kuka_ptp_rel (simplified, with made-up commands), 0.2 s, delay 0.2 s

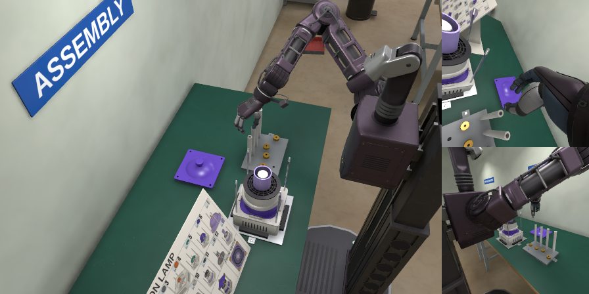R joints 130 39 -125 126 79 -40 55, 440 -42 238, 0 0 -100, 78 63 0, 28, tips 13 19 104, 20 59 105, 5 60 105, -8 34 56, -18 33 50. Torso joints 647. Base. Camera 217 812 1124, 24 -62 -74, -95 -32 -3

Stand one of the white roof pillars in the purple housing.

PTP_REL {A1 -2.04, A2 0.41, A3 -0.28, A4 0.38, A5 -3.32, A6 0.08, A7 1.53}
GRIP(30.5)
